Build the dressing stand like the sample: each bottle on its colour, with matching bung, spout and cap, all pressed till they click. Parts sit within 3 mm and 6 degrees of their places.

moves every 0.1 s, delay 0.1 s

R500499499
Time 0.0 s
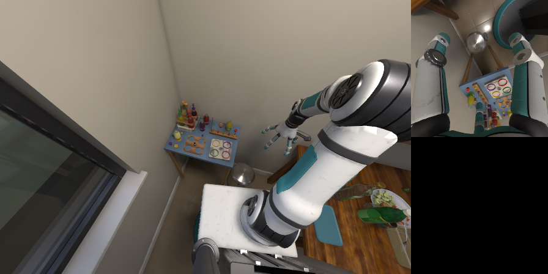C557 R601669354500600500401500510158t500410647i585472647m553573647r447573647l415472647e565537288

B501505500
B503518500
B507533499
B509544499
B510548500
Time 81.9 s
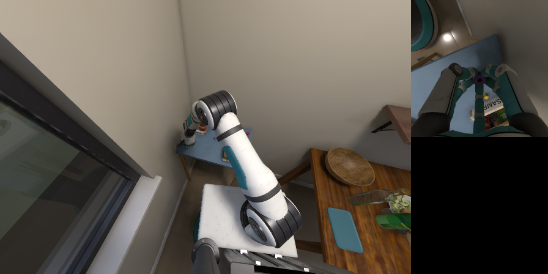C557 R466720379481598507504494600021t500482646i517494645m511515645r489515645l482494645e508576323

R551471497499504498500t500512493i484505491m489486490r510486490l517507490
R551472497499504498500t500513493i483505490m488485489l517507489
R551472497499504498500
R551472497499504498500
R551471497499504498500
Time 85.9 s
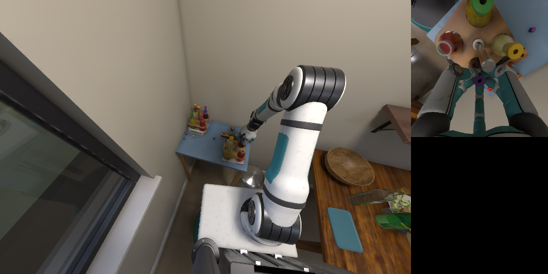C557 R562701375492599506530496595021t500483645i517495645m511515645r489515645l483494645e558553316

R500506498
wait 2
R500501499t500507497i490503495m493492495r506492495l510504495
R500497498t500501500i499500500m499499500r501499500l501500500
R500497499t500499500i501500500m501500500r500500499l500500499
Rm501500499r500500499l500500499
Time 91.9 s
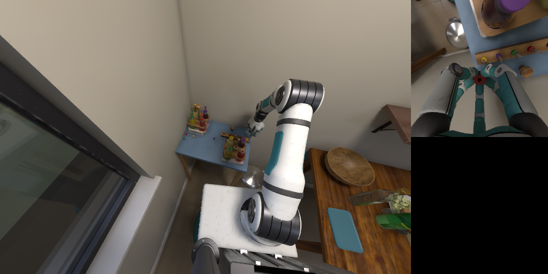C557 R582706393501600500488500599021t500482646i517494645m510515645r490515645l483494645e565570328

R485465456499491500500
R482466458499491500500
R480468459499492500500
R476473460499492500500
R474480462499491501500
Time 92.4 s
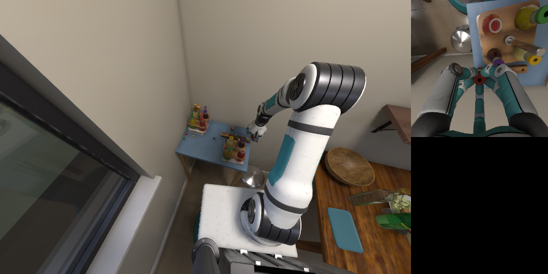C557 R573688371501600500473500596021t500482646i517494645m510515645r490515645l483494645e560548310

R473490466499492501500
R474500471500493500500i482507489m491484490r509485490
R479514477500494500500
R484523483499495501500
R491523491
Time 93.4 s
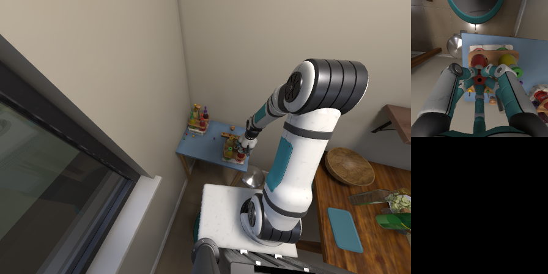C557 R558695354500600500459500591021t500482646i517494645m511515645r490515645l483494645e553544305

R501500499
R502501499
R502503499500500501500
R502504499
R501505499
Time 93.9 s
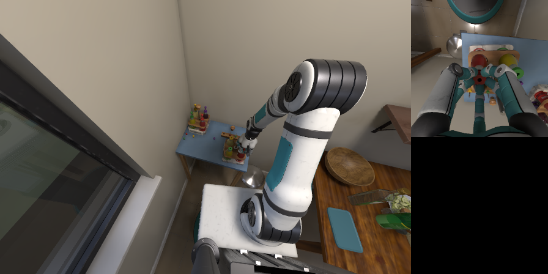C557 R559696355500600500459500591021t500482646i517494645m511515645r490515645l483494645e553544305

R501505499
R501505499
R501505499t500514492m491484490r508485491l517507489
R500506499
R500508499
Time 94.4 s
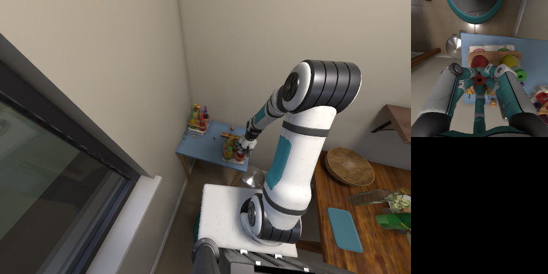C557 R559699355500600500459500591021t500482646i517494645m511515645r490515645l483494645e553546308

R501508499
R501509499
R500511499t500513493i482506489m489485490r511485490l518506490
R500511499
hold
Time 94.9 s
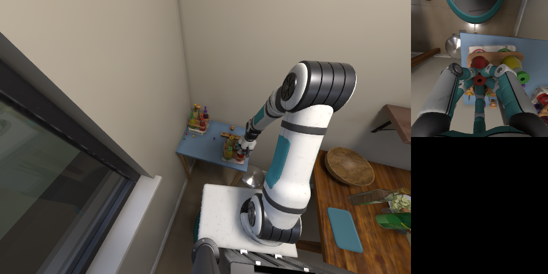C557 R559700355500600500459500591021t500482645i517495645m510515645r490515645l484494645e554547310

hold
R501503499t500510495i485505492m491487492r508488492l514505492
R501498499t500504498i494502497m497495497r503495497l506502497
Rt500499500i500500499m500499500r501500500l501500500
R500499499i500500499m500500499r500501500l500500499
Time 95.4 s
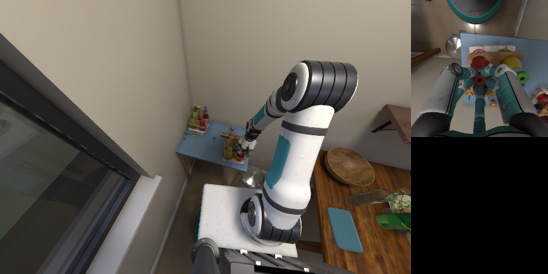C557 R559700355500600500459500591022t500481646i518494646m511516645r489516645l483494645e554547309

Ri500500499m500501500l499500500
R501497498t500500499i500500499r500501500
R501490498t500498500i502500500m501502500r499502500l498499500
R501483499t500494500i506498501m504505500r496505500l494498500
R504474501500499500500i506498501l493498500
R508469503500496500500t500496501i505498501m503503501r497503501l495499501
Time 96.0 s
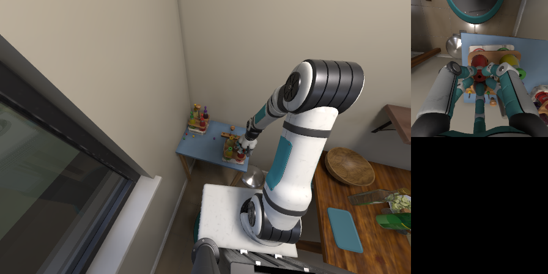C557 R559696354500600500459500591029t500477646i521493645m513519645r488519645l480493645e553544305

R514472508500493500500t500498501
R520480513500490500500r499501501l498500501
R525492520500487500500
R527504525500484500500
R527515529500483500500
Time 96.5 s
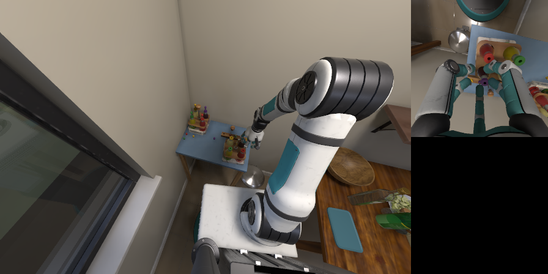C557 R567685361500600500446500584038t500473647i526492646m516522646r485522646l474492647e556541300

R524522532500483500500
R519527534500483500500r499500500
R514531535501483499500
R510533536501483499500
R506533537501483500500
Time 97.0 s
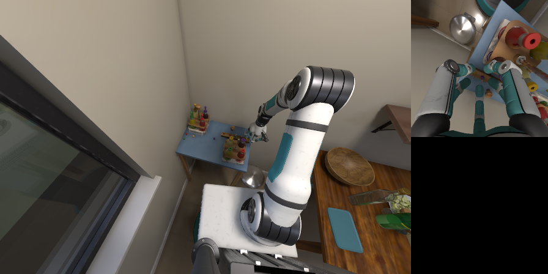C557 R578697378499600499423500563038t500473647i526492646m516522646r484522646l474492647e562555317

R503532533501485500500
R500530527501488500500
R499524518501492500500
R498518510501495500500
R499510504
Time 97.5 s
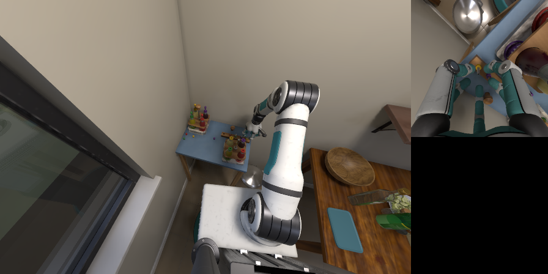C557 R579714394499600499409500542039t500473647i526492646m516522646r484522646l474492647e565573330

hold
hold
hold
R500511499501500499500t500504500i497501500m498497500r502498500l503501500
R500522499t500505500i496501500m497496500r503496500l505501500
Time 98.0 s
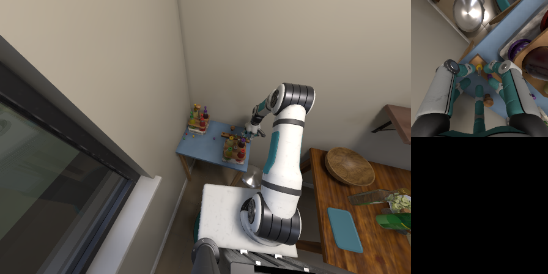C557 R579717396500600500409500541038t500473647i526492646m516522646r484522646l474492647e565576332

R500524499t500505500i496501500
R501517500t500505500i496501500m497496500r503496500l505501500
R500509499t500505500i496502500m497496500r503496500l505502500
Rt500505500i496502500m497496500r503496500l505502500
Rt500505500i496502500m497496500r503496500l505502500
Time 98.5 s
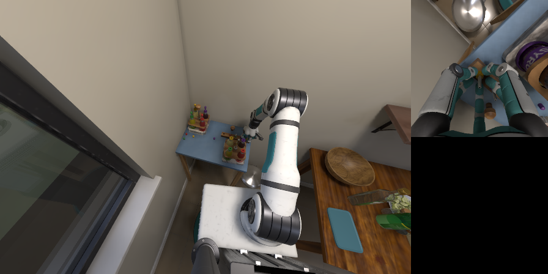C557 R579726396500600500409500541023t500482647i520494647m511516647r488516647l481494647e565583335

Rt500505500i495501500m497496500r503496500l505502500
R501499499t500505500i495501500m497496500r503496500l506502500
Rt500505500i495501500m497495500r503495500l506502500
Rt500505500i495502500m497495500r503495500l506502500
Rt500501499i495502499m500499499r504495499l507502499
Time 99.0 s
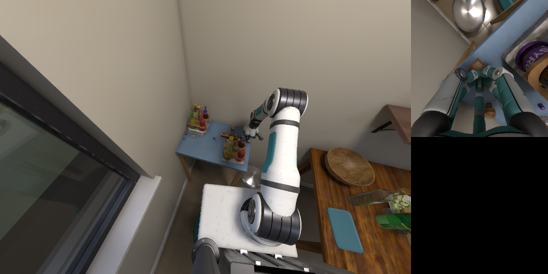C557 R579726396500600500409500541010t500489647i513496647m508511648r492511647l488496648e565582335

Rt500500499i494502500r504494499l502501499
Ri494502499r501498499
Rt500505498i494502496m495494497r504494496l509503495
R500499498t500508496i491503493m493491495r506491493l513504493
R500494499
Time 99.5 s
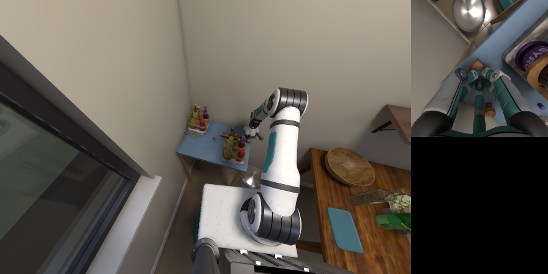C557 R579726396500600500409500541006t500489647i511497647m507509646r494509648l490497648e565582335

R500486499i493502496r505493495l510503495
R500476498t500506497i492503495m495493495r505493495
R498469497t500507496i491503494m494492494r506492494l510504494
R492464495t500508495i489503493m493490493r507491493l511504493
R484461492t500509495i488504493m493489492r508490492l512505492
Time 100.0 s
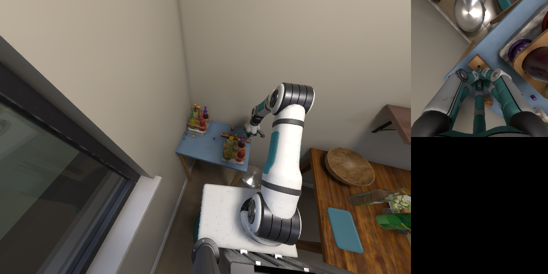C557 R578715395500600500409500541003t500491646i510497646m506508646r495507646l493497647e564576332

R475459488i487504492m492488491r508489492l513505491
R468460484t500510494i486504491m491487490r509488491l515506490
R463462482i485505491m491486490
R460466481t500512493i484505489m490485488r511487489l517506488
R460472480t500512492i483505488m489484487r511486488l518507487
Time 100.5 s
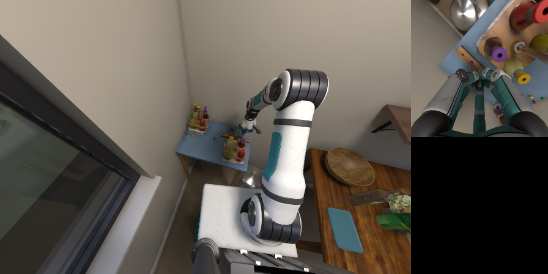C557 R562695388501600501409500541003t500491646i510497646m506508646r495507646l493497647e556558321

R461478481t500513492i482506487m488483486r512485487l519507486
R466487483t500514491i480506486r512483485l521507484
R472495486
R482501491t500511493i483505489m489485489r511485488l518506487
R490503494t500509495i486504491m491488491r509488491l515505490
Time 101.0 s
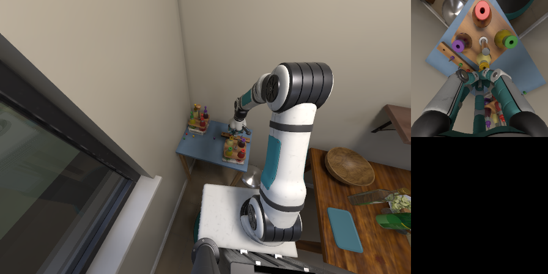C557 R544687380501600500409501541002t500492646i510497646m506508646r495507646l493497647e546549312

R496502496
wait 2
R501499499
hold
R501501500
R502502500500500501500
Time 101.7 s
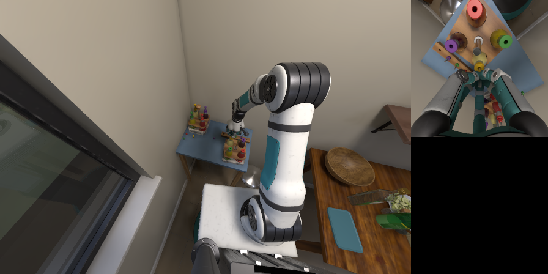C557 R542688379500600500409500541003t500492646i510497646m506508646r495507646l493497647e545549312

R502503500
R502504500
R501505499
R501505499
R501505499
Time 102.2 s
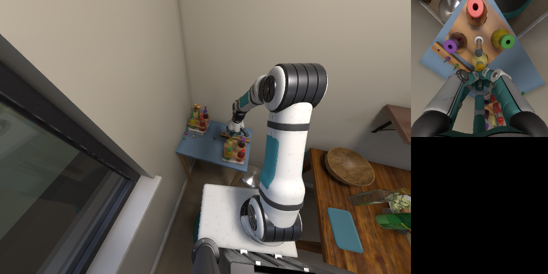C557 R543691379500600500409500541003t500492646i510497646m506508646r495507646l493497647e545550313

R501505499
R501505499
R501505499
R501505499
R501505498t500510494i485504490m491487490r509487490l516506489
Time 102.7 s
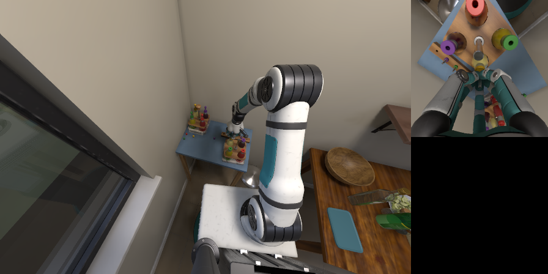C557 R543694379500600500409500541003t500492646i510497646m506508646r495507646l493497647e545552315

R501507498t500512492i483505488m489485488r511485488l518506487
R501509498t500513491i480506486m488483486r512483486l521507485
Rt500514491
hold
hold
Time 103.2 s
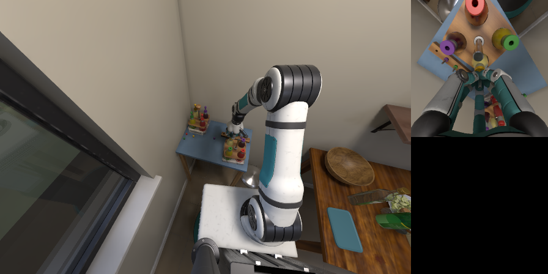C557 R543694380499600501409499541002t500492646i510497646m506508646r495507646l493497647e545552316

R501503498t500513492i481506487m488484487r512484486l520507485
R501499498t500505495i489503492m493491492r506491492l511504491
Rt500494499i502499498m501502498r498503498l496499497
R501498499t500488501i510497500m506508500r493510500l488497500
Rt500488502i511496502m507510502r492511502l487496501
R501496499i509497502r494508502l489497502
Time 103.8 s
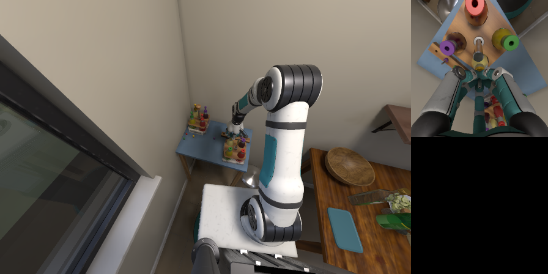C557 R543694379500600500409500541010t500486645i512496645m507510645r493510645l489496645e545552315

R501491498t500498500i504499501m502503501r498503501l496499501
R501483499i501500500
R501474501500498500500
R502471505500496500500
R503477510500492500500
